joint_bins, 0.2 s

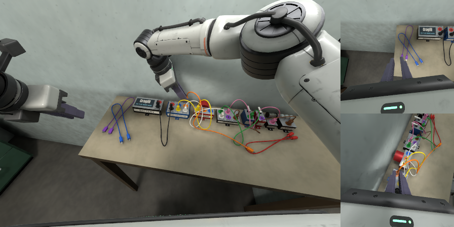R joints 104 -10 -123 50 105 -97 140, 548 -81 967, 3 -50 -86, -100 -6 0, 11. L joints 126 77 -112 138 80 -80 62, 412 290 1034, 46 1 -89, 1 -100 0, 21. Torso joints 373. Base. Head -2 50. Camera 147 -3 1338, 65 -3 -76, -4 -100 0

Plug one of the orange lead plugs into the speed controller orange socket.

124 128 127 128 126 131 129 0 128 128 128 128 128 128 128 41 128 128 128 128 128 128
